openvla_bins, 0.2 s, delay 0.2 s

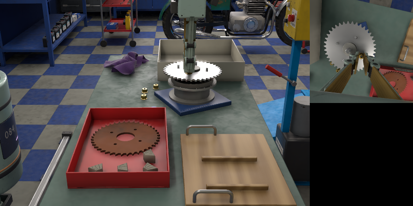R 112 -127 1293, 1 91 41, 2 41 -91, 16. Camera 561, -1 -91 -41

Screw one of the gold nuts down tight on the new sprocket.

128 128 128 128 171 147 13
